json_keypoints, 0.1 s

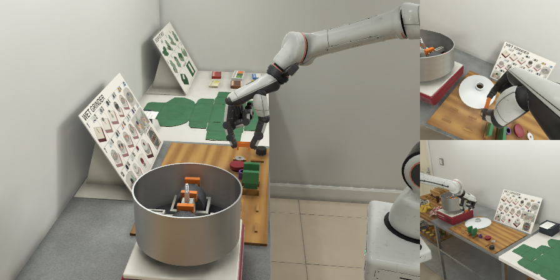R 540 7 986, -5 26 -96, 99 16 0, 17, tips 22 40 176, 22 91 178, 9 64 89, -15 61 79, -31 59 72. Base. Camera 266 1207 1541, 27 -87 -41, -95 -30 1
{"arm": {"points": [545.7, -24.3, 1101.5, 521.9, 4.2, 985.9, 558.3, 10.0, 985.7], "thumb": [21.8, 39.5, 176.4], "index": [21.7, 91.4, 178.3], "middle": [9.4, 64.0, 89.3], "ring": [-14.7, 61.3, 79.4], "little": [-31.1, 59.1, 71.9]}, "base": [0.0, 0.0, 0.000]}

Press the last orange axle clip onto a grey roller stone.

{"arm": {"points": [546.9, 26.0, 1120.7, 530.9, 56.9, 1005.3, 552.4, 60.3, 1005.3], "thumb": [23.2, 52.6, 173.4], "index": [22.6, 78.7, 174.6], "middle": [9.4, 64.1, 89.3], "ring": [-15.0, 61.8, 79.0], "little": [-30.1, 58.4, 72.7]}, "base": [-0.1, 0.0, 0.000]}
